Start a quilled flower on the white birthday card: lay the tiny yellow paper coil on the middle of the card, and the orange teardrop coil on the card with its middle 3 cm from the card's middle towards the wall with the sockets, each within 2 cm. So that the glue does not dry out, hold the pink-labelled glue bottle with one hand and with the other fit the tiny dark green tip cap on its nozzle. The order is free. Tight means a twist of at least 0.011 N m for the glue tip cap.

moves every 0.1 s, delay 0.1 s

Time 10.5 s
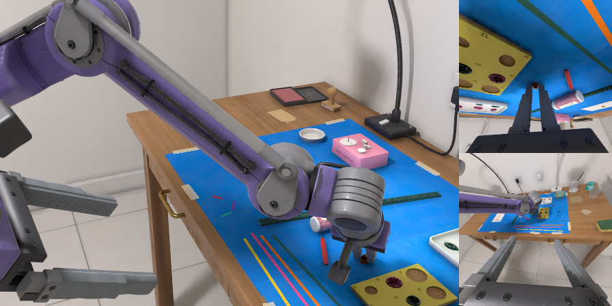C527 R478571347561554558550531419080e358496358 L558643432526580553410500545013e456543422

L499480502500500500508
L497475507
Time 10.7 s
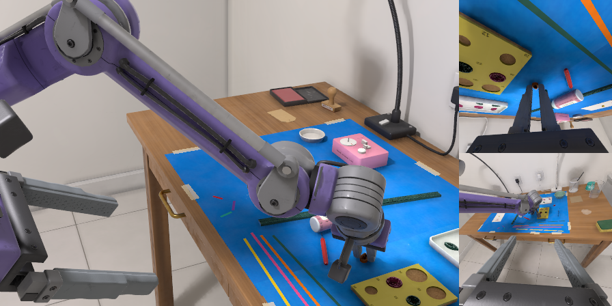C527 R478571347561554558550531419080e358496358 L558640432526580553410500545012e455540422

L494475516
L489482530
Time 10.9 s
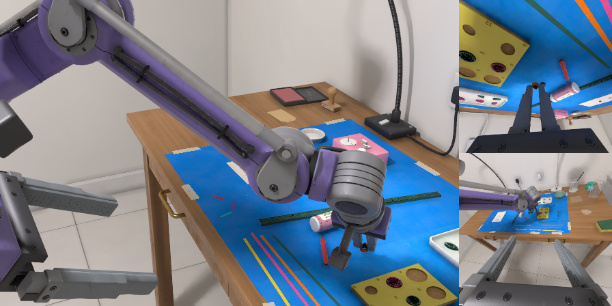C527 R478571347561554558550531419080e358496358 L557633436526580553410500545012e453536424

L485490541
L483496547
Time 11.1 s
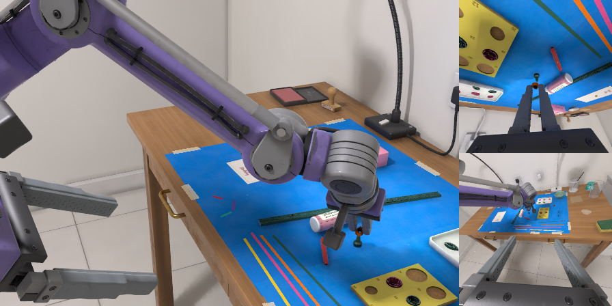C527 R478571347561554558550531419080e358496358 L555631442527580553411500545013e450531428

L483499548
L483500548
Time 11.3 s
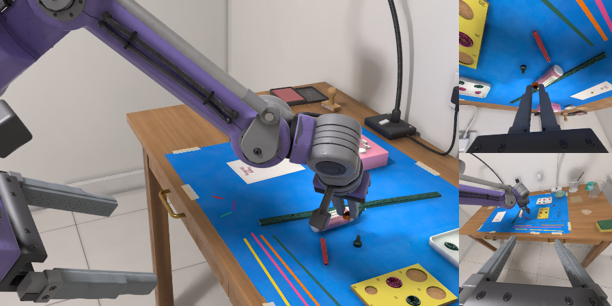C527 R478571347561554558550531419080e358496358 L551631452527580553411500545013e448527432

L483500548
L482500548
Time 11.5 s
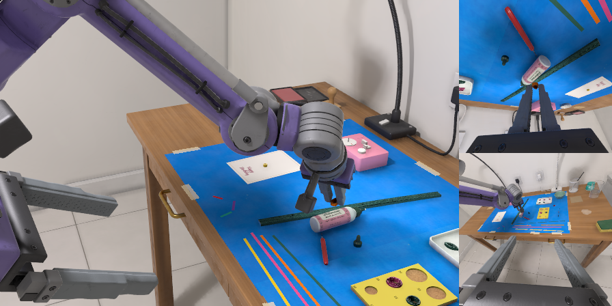C527 R478571347561554558550531419080e358496358 L547631463527581553411500545013e446524436

L482499548
L482499548
